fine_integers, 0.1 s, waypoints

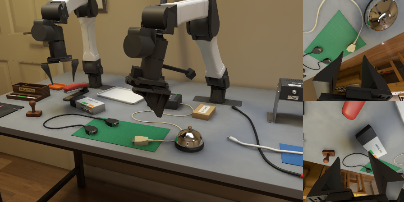R 341 -257 111, 13 17 -98, -67 75 4, 75. L 478 180 104, 13 -18 -97, 77 63 -2, 52. Camera 1116 413 384, -87 -34 -35, -36 93 0
34148,-25659,11097,-10479,27609,1619,7500,47804,18016,10412,12543,26586,-1661,5200

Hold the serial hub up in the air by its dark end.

33321,-24909,11097,-11989,26601,1995,7500,49461,16512,9412,14218,25358,-2049,5201
